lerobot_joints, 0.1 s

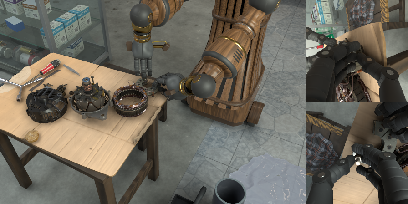R joints 8 -6 94 -7 -101 -30, 489 -196 551, 0 0 -100, 87 49 0, 8, tips 0 -12 145, 23 0 145, 0 14 147, -23 4 145. L joints 36 -14 26 45 -81 -117, 513 -111 526, -29 -79 -54, 20 50 -84, 0, tips 0 7 144, 23 -4 146, 0 -8 147, -23 -7 147. Torso joints 583. Camera 1271 288 1242, -64 -37 -68, -48 88 -2
{"right_j1.pos": 7.5, "right_j2.pos": -6.4, "right_j3.pos": 94.1, "right_j4.pos": -6.6, "right_j5.pos": -101.4, "right_j6.pos": -29.6, "right_grip.pos": 6, "right_thumb_x.pos": 0.0, "right_thumb_y.pos": -11.6, "right_thumb_z.pos": 144.7, "right_index_x.pos": 23.0, "right_index_y.pos": 0.5, "right_index_z.pos": 144.8, "right_middle_x.pos": 0.0, "right_middle_y.pos": 14.2, "right_middle_z.pos": 146.7, "right_ring_x.pos": -23.0, "right_ring_y.pos": 3.6, "right_ring_z.pos": 144.6, "left_j1.pos": 36.3, "left_j2.pos": -14.0, "left_j3.pos": 25.7, "left_j4.pos": 45.1, "left_j5.pos": -80.8, "left_j6.pos": -116.7, "left_grip.pos": 0, "left_thumb_x.pos": 0.0, "left_thumb_y.pos": 7.1, "left_thumb_z.pos": 144.5, "left_index_x.pos": 23.0, "left_index_y.pos": -3.9, "left_index_z.pos": 146.2, "left_middle_x.pos": 0.0, "left_middle_y.pos": -7.5, "left_middle_z.pos": 147.4, "left_ring_x.pos": -23.0, "left_ring_y.pos": -7.4, "left_ring_z.pos": 147.2, "t1.pos": 582.5}

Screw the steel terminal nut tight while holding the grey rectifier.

{"right_j1.pos": 7.7, "right_j2.pos": -6.6, "right_j3.pos": 93.8, "right_j4.pos": -6.9, "right_j5.pos": -101.4, "right_j6.pos": -5.1, "right_grip.pos": 0, "right_thumb_x.pos": 0.0, "right_thumb_y.pos": -4.9, "right_thumb_z.pos": 142.1, "right_index_x.pos": 23.0, "right_index_y.pos": 0.2, "right_index_z.pos": 144.7, "right_middle_x.pos": 0.0, "right_middle_y.pos": 8.5, "right_middle_z.pos": 144.7, "right_ring_x.pos": -23.0, "right_ring_y.pos": 2.8, "right_ring_z.pos": 144.7, "left_j1.pos": 36.6, "left_j2.pos": -14.0, "left_j3.pos": 24.9, "left_j4.pos": 45.1, "left_j5.pos": -80.5, "left_j6.pos": -116.8, "left_grip.pos": 0, "left_thumb_x.pos": 0.0, "left_thumb_y.pos": 3.1, "left_thumb_z.pos": 142.5, "left_index_x.pos": 23.0, "left_index_y.pos": -2.9, "left_index_z.pos": 145.2, "left_middle_x.pos": 0.0, "left_middle_y.pos": -2.5, "left_middle_z.pos": 145.4, "left_ring_x.pos": -23.0, "left_ring_y.pos": -2.4, "left_ring_z.pos": 145.2, "t1.pos": 582.4}
